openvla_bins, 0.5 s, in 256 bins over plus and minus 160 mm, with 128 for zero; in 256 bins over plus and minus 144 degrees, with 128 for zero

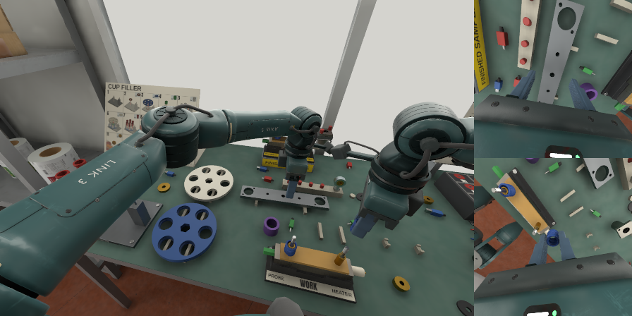R 243 131 368, 0 80 60, 58 -49 65, 23. L 159 82 568, 0 80 60, -18 59 -79, 67. Base. Camera 481, 0 -80 -60

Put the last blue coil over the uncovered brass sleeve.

126 127 128 128 128 128 1 128 128 128 128 128 128 156 128 128 128
